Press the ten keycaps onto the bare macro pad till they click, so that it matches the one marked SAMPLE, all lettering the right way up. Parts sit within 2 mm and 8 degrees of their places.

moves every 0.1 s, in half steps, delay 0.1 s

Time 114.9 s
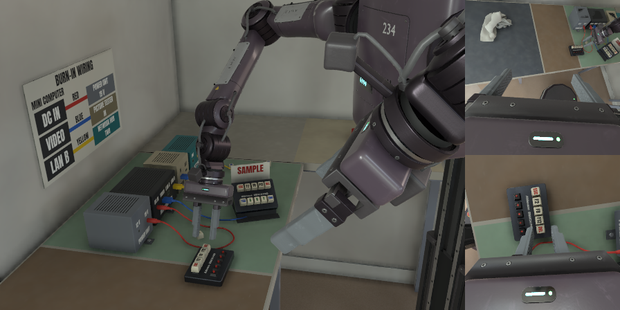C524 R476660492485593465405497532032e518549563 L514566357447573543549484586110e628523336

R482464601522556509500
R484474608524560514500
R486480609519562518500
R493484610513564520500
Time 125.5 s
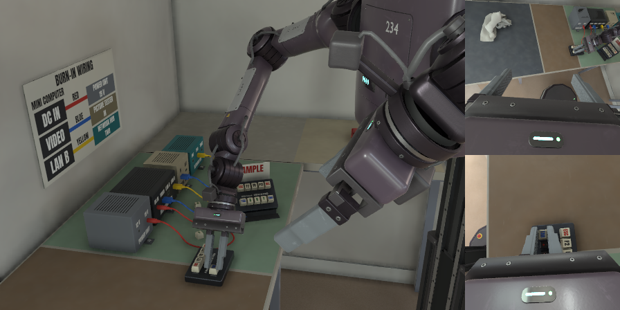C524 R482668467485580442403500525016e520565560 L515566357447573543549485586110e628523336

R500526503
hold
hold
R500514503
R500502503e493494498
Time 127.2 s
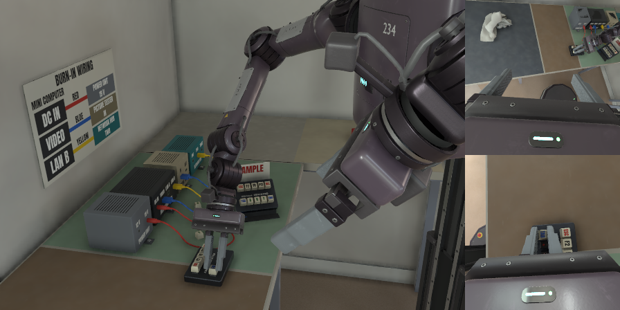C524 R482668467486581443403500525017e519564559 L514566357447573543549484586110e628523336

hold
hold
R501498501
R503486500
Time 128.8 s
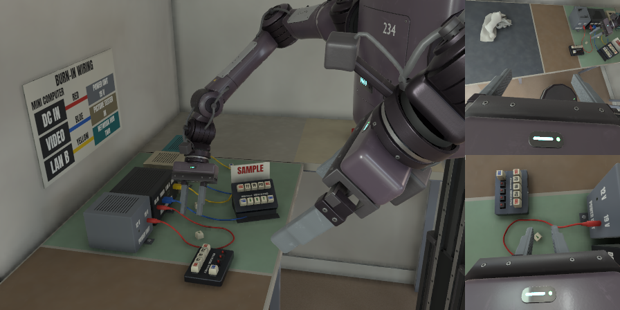C524 R467658515488582444402500521032e531551571 L514566357447573543549484586110e628523336

R527502611
R537504607501498499500
R547506603501496499500
R556506598503496500500
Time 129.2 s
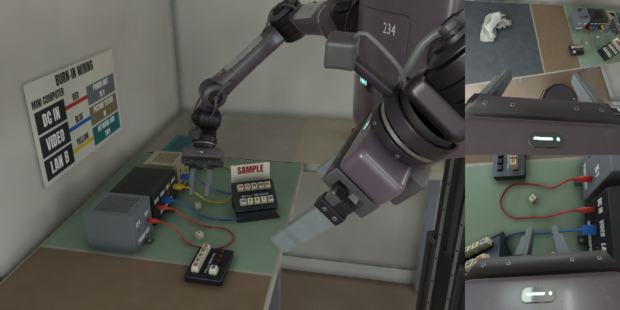C524 R472659540489582444402500519032e537549574 L514566357447573543549485586110e628523336

R565508593503496500500
R573510587
R579512582501498499500
R578516575
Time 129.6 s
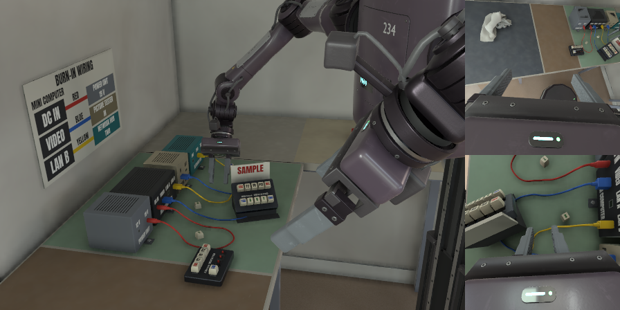C524 R485661561491583445401500516032e543546576 L514566357447573543549485586110e628523336

R574520565500498500500
R559522546500498500500
R536522527501498501500
R518514511
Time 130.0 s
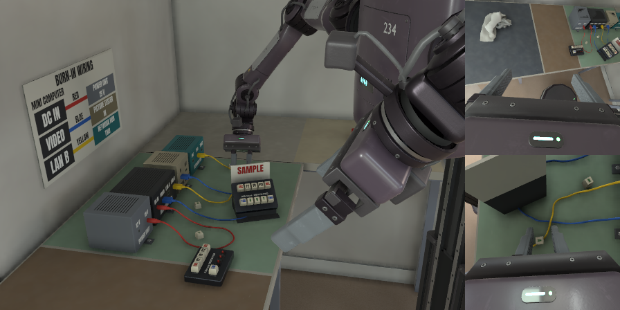C524 R500665575492583445401500515032e546546577 L514566357447573543549485586110e628523336

hold
R501500499501500499500
hold
R501498499
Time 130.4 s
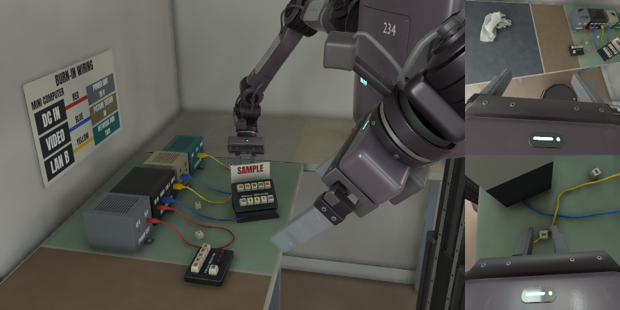C524 R502667577492584446401500514032e546546577 L514566357447573543549485586110e628523336

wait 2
R503498497
hold
R503498497
hold
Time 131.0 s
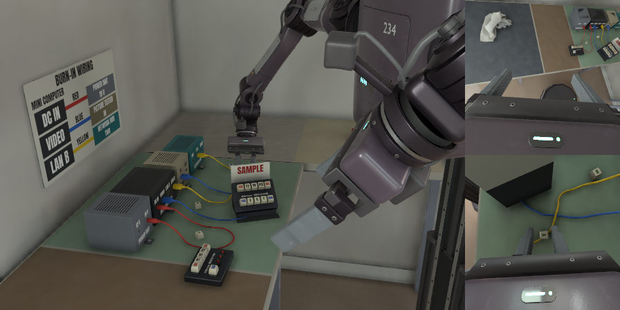C524 R502667576492584446401500514032e546546577 L514566357447573543549485586110e628523336

hold
R500508500
R500518500
R500524500
R501522499
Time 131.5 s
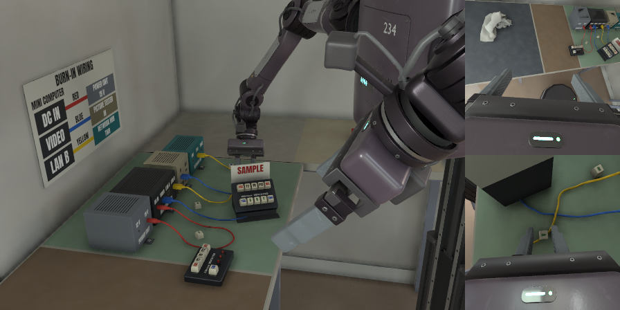C524 R502670576492584446401500514032e544548577 L514566357447573543549485586110e628523336

R501514499
R501508499
hold
hold
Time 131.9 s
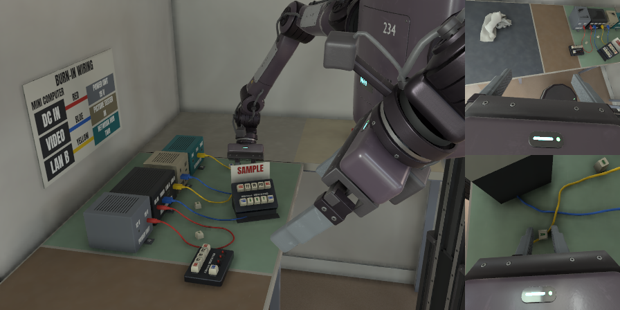C524 R502673576493584446401500514032e542551576 L514566357447573543549485586110e628523336

R501498499501500501468
hold
hold
hold
hold
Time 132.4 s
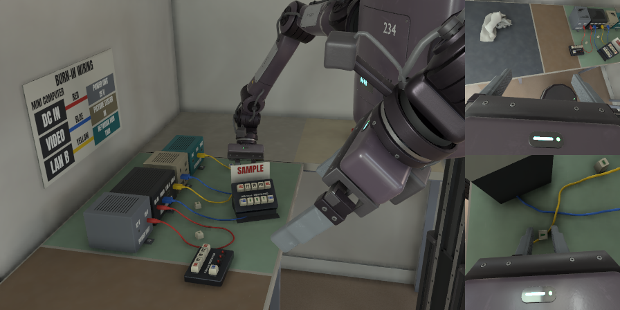C524 R502673576492584446401500514028e543551576 L514566357447573543549485586110e628523336

hold
hold
hold
R501486499
R500472497
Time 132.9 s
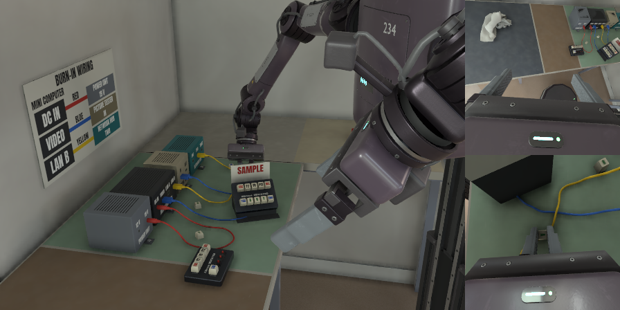C524 R502673576492584446401500514016e543550576 L514566357447573543549485586110e628523336

R488456490504502502500
R471446475511502503500
R453448459521504508500
R440456444527506511500
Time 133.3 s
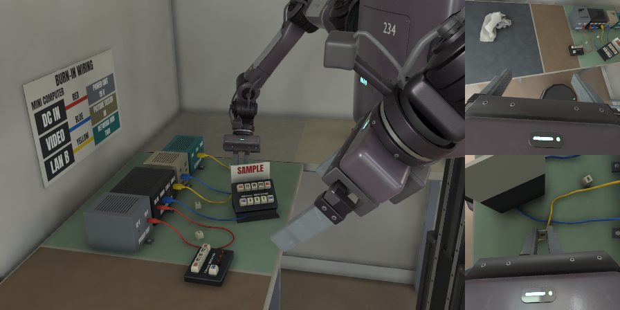C524 R497664573489587452401497516016e548544578 L514566357447573543549485586110e628523336

R431464433528506512500
R430470426526508514500
R433476420522508515500
R436480414519508515500
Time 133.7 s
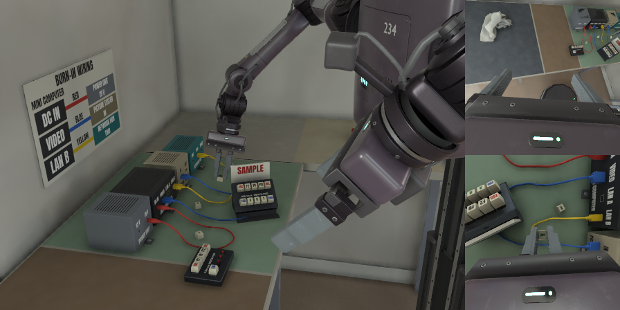C524 R482656558479593471403484519016e553539579 L514566357447573543549485586110e628523336

R442482406512506513500
R450486399507506513500
R461490391501504510500
R473492386494502505500
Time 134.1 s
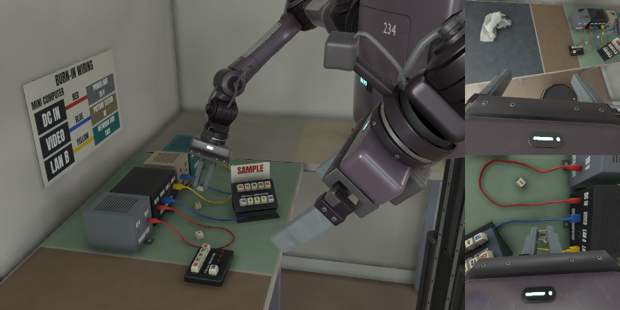C524 R471653539469593480406474521016e547542578 L514566357447573543549485586110e628523336

R487496384487502501500
R498500381483500497500
R511502380479498492500e454526480
R524506382476498489500e455522479
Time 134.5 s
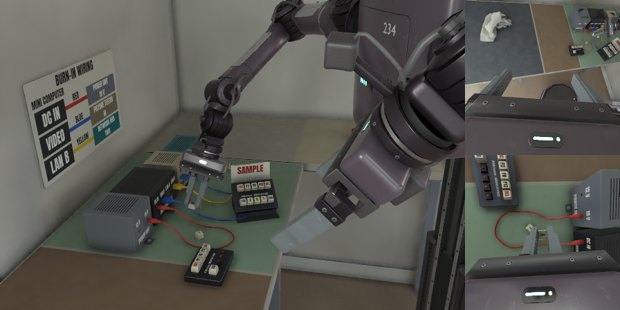C524 R468653513468591473406475525016e537549574 L514566357447573543549484586110e628523336

R534508384475496488500
R542512387475496485500
R549516394479496484500
R550522407482496487500
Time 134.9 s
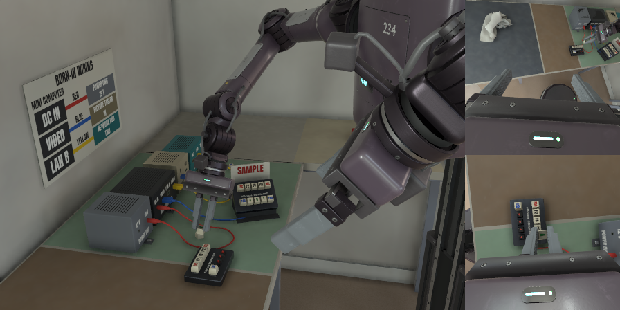C524 R474655488478587456404489526016e528554569 L514566357447573543549484586110e628523336

R540526432488498490500
R527526458493500493500
R513516482
hold
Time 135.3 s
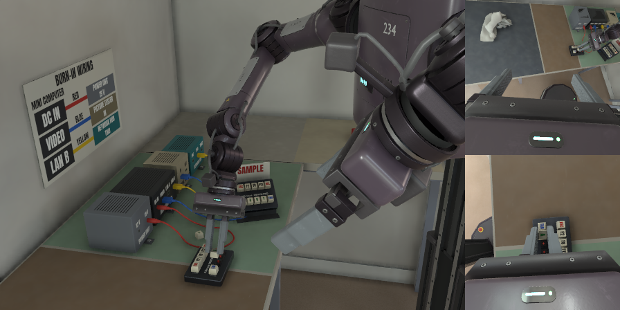C524 R483661471486584448403500525016e523561564 L514566357447573543549484586110e628523336

hold
hold
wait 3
R500498503
hold
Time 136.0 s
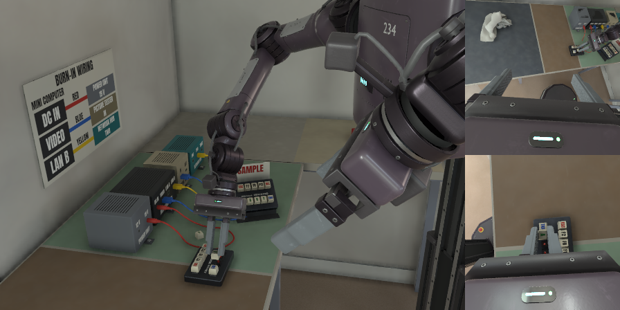C524 R483661471486584448403500525016e523562564 L514566357447573543549484586110e628523336

hold
hold
R501514501
R501526501499500501500
R501526501
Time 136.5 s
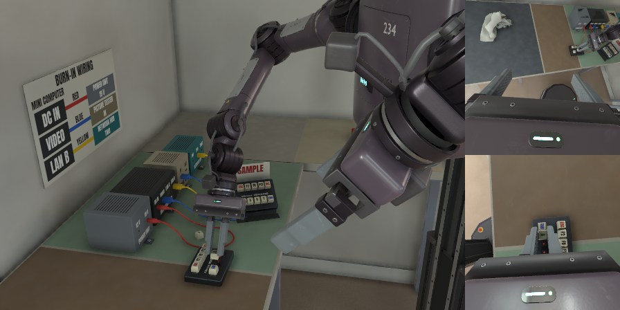C524 R483662472486584448403500525016e523562563 L514566357447573543549484586110e628523336

R501518501
R501514501
R501512501
R501512501
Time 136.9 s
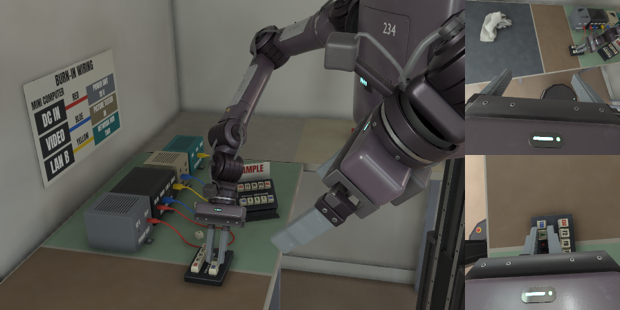C524 R483667472486584447403499525016e522565562 L514566357447573543549484586110e628523336

R501514501
R500518503
R500522503
R500524503
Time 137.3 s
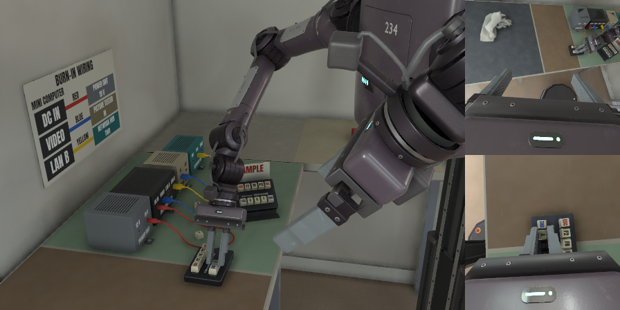C524 R483668472486583447403499525016e522565562 L515566357447573543549485586110e628523336

R500524503
R500526503
R500524503
R500514503
R500502503
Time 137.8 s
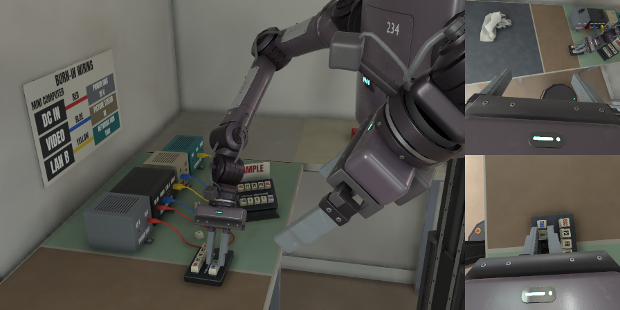C524 R483668471485583446403499525017e522566562 L515566357447573543549485586110e628523336

R500496503
R501490501
hold
R501490501
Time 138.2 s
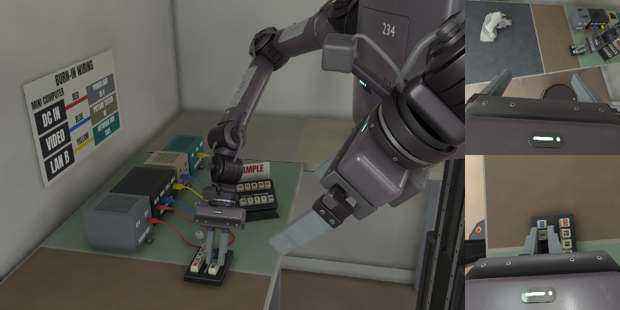C524 R483668472486584447403500525017e522565562 L514566357447573543549484586110e628523336

hold
hold
hold
R501502501
R501506501500500500516
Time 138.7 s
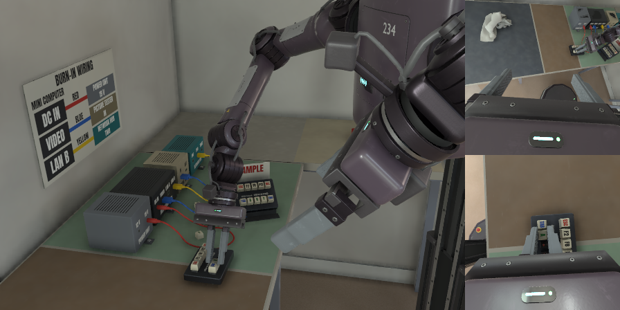C524 R483667472486584447403500525017e522565562 L514566357447573543549484586110e628523336

R501506501
hold
hold
hold
